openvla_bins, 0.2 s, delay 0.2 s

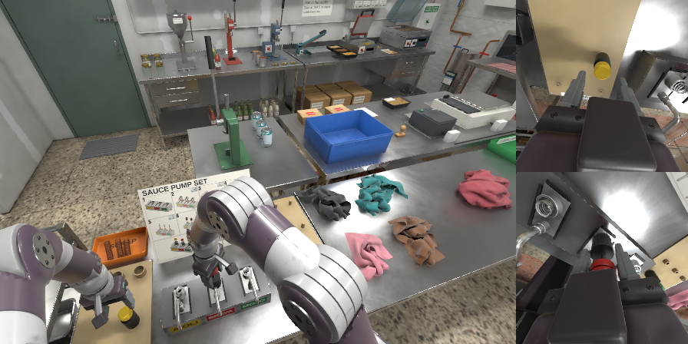R -141 328 759, 1 77 64, 39 -60 70, 47. L -404 390 695, 0 76 65, 95 -19 23, 58. Base. Camera 1700, 0 -76 -65

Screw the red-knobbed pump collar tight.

128 128 128 128 60 69 128 128 128 128 128 128 128 158 128 128 128
